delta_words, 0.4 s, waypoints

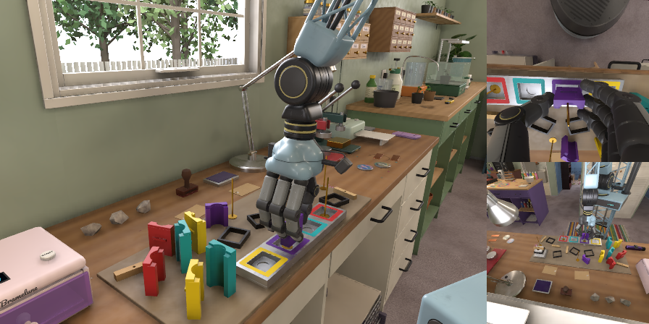R 104 334 626, -2 100 -1, -62 -2 -78, 48, tips 0 -35 176, 30 30 178, 0 36 179, -30 30 178. Camera 415, 0 32 95, 100 -1 0

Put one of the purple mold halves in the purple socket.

R right 2 down 2 away 1 tipleft 1 close 15t500506499i500499500m500492499r500499500
